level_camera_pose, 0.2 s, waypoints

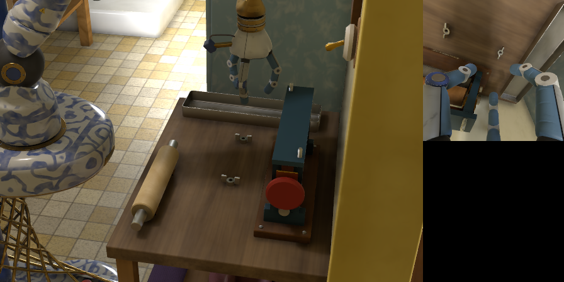R 83 685 1261, 1 100 0, 34 -1 94, 63, tips 0 -40 147, 34 20 147, -34 20 147. Base. Camera 840, 0 55 84, 100 0 0
R521671565501600500534499594063t500500500i500500500m500500500 B500500500

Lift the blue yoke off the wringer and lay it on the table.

R524661558502600500544499590094t500484499i515509499m485508499
